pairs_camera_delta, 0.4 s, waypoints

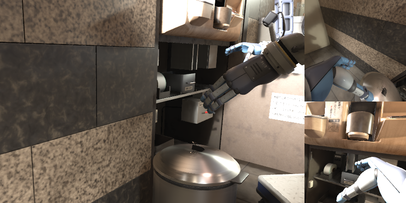R 373 -202 1164, -76 61 -25, -63 -57 53, 81, tips 13 -10 103, 18 89 104, 3 90 105, -11 90 102. L 154 -17 561, -19 47 86, 88 -30 36, 81, tips 13 10 103, 18 -89 104, 3 -89 105, -11 -90 102. Camera 680, 3 -98 -20

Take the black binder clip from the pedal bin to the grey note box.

R: grip=-7 index index_x=-4 index_y=+0 index_z=+0 middle middle_x=+0 middle_y=-37 middle_z=-12 ring ring_x=+0 ring_y=-36 ring_z=-5
